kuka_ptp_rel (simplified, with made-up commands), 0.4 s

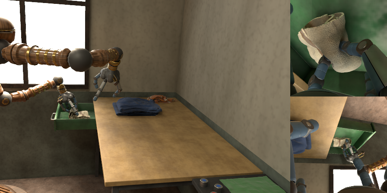R joints 71 91 -91 101 109 -72 -86, 678 -364 1039, 10 41 -90, -42 84 34, 112, tips 0 -66 179, 144 0 159, 0 66 179, -146 0 158. L joints 12 22 -19 89 18 -89 -5, 773 149 736, 31 -24 -92, -91 21 -36, 9, tips 0 13 179, 117 0 176, 9 -15 180, -117 0 177. Torso joints 323. Base. Camera -463 -1674 1484, 73 63 -26, 66 -75 7

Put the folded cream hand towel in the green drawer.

R: GRIP(112.3)
L: PTP_REL {A1 0.09, A2 -1.12, A3 0.44, A4 0.30, A5 1.22, A6 3.92, A7 -1.15}
L: GRIP(0.0)
L: SET_thumb({thumb_x 0.0, thumb_y -4.2, thumb_z -3.0})
L: SET_index({index_x -1.1, index_y 0.0, index_z 0.9})
L: SET_middle({middle_x -0.3, middle_y 5.9, middle_z -4.4})
